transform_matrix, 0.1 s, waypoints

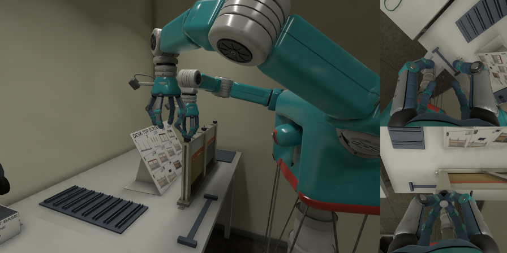R 473 -54 290, 1 0 -100, -83 -56 -1, 10, tips 0 -11 122, 12 0 122, 0 12 122, -11 0 122. L 499 152 373, 0 0 -100, 99 -11 0, 50, tips 0 32 123, 32 0 123, 0 -32 123, -32 0 123. Base. Camera 335 708 477, 16 -97 -19, -98 -17 3
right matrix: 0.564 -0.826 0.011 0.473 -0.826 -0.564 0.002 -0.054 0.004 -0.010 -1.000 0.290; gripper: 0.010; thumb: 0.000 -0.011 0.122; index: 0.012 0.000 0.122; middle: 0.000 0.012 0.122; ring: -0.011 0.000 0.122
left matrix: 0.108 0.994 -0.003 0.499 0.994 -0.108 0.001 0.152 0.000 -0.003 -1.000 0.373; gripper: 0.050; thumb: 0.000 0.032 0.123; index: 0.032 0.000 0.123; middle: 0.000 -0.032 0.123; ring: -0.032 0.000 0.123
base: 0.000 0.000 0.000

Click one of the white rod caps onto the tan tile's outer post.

right matrix: 0.555 -0.832 0.007 0.473 -0.832 -0.555 0.010 -0.054 -0.004 -0.011 -1.000 0.289; gripper: 0.024; thumb: 0.000 -0.018 0.123; index: 0.019 0.000 0.123; middle: 0.000 0.018 0.123; ring: -0.018 0.000 0.122
left matrix: 0.110 0.994 -0.004 0.499 0.994 -0.110 0.001 0.151 0.000 -0.004 -1.000 0.372; thumb: 0.000 0.031 0.123
base: -0.001 0.000 0.000
